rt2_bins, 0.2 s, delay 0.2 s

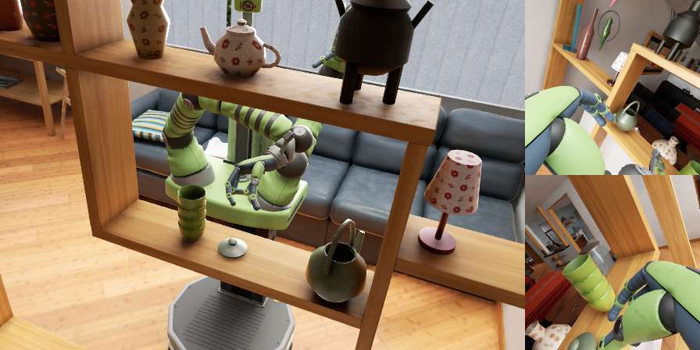R 566 272 70, 85 18 -50, 20 -98 0, 29, tips 16 8 146, 15 68 144, 6 35 80. L 212 373 335, 72 -38 -58, -50 -87 -4, 118, tips 15 27 141, 23 -110 144, 6 -110 144. Camera 1445 635 721, -81 -29 -51, -38 92 6

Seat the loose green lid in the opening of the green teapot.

0 141 130 119 132 113 130 198 128 128 128 127 130 129 128 128 129 128 128 128 128 128 128 0 128 128 128 128 128 128 128 128 128
